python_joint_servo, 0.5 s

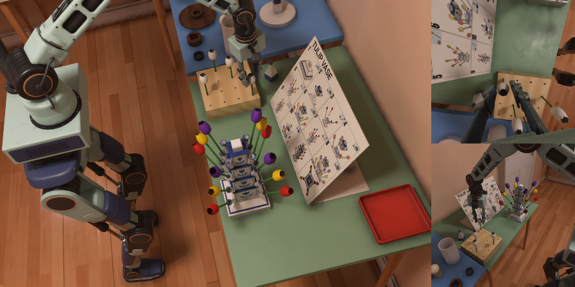R joints -20 55 -17 81 21 46 63, 610 97 95, 2 2 -100, -92 -38 -2, 38. Torso joints 412. Base. Camera 437 -905 1212, 1 57 -82, 97 -20 -13
arm.servo_j([-0.346, 0.958, -0.294, 1.418, 0.359, 0.798, 1.101])
arm.gripper.move(0.038)
torso.move(0.412)
base.move(0.000, 0.000, 0.000)

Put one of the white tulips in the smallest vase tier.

arm.servo_j([-0.346, 0.958, -0.294, 1.419, 0.359, 0.797, 1.101])
arm.gripper.move(0.023)
